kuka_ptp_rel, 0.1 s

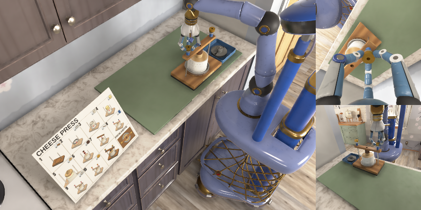R joints -9 5 7 90 -1 85 5, 435 103 261, -1 0 -100, 98 20 -1, 25, tips 0 -20 146, 18 11 146, -18 10 146. Torso joints 508. Base. Camera -229 1039 1231, 43 -45 -78, -74 -68 -1

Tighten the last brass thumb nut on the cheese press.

PTP_REL {A1 -0.40, A2 -0.14, A3 -0.49, A4 0.16, A5 0.08, A6 -0.11, A7 10.66}
GRIP(10.3)
